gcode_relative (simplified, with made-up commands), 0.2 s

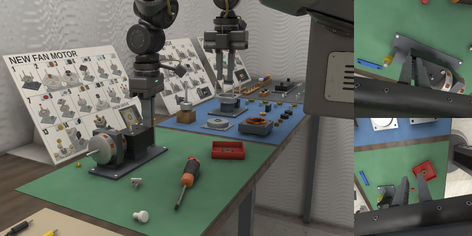R 391 -186 197, 0 0 -100, -100 -7 0, 18. L 531 -12 94, 0 0 -100, -13 99 0, 8. Base. Camera 57 739 345, 45 -85 -26, -89 -46 -1

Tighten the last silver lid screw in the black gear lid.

T2 G91 G1 X-0.4 Y0.1 Z-0.3 A-0.1 B-0.3 C-22.5 S0.4
